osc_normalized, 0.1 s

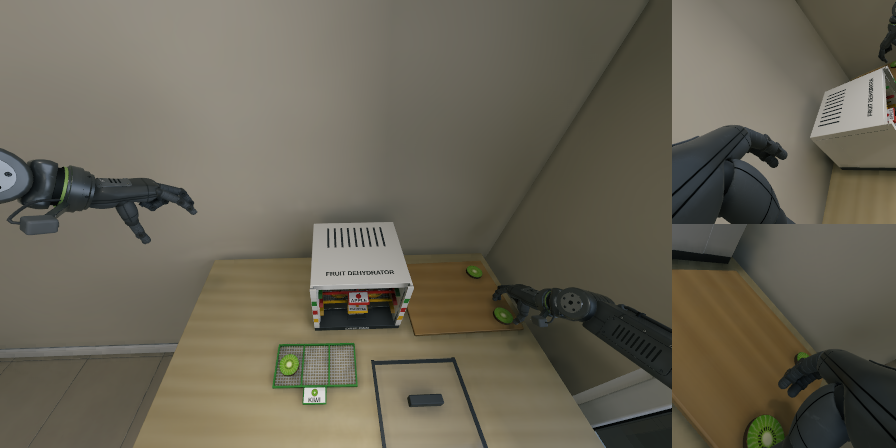R 469 -504 79, 0 0 -100, 98 18 0, 60, tips 13 3 105, 20 76 105, 5 76 105, -8 34 55, -18 33 50. L 482 295 422, 14 -15 -98, -68 70 -21, 77, tips 13 6 104, 20 -84 105, 5 -84 105, -8 -33 55, -18 -33 50. Base. Camera 137 -4 718, 74 -3 -67, -4 -100 0

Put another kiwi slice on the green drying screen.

[0.004, -0.012, -0.003, 0.006, -0.001, -0.007, -0.50, 0.000, 0.000, 0.000, 0.000, 0.000, 0.000, 0.000, 0.000, 0.000, 0.000, 0.000, 0.000, 0.000, 0.000, 0.000, 0.000, 0.000, 0.000, 0.000, 0.000, 0.000, -0.90, 0.000, 0.000, 0.000, 0.000, 0.000, 0.000, 0.000, 0.000, 0.000, 0.000, 0.000, 0.000, 0.000, 0.000, 0.000, 0.000, 0.000, 0.000]
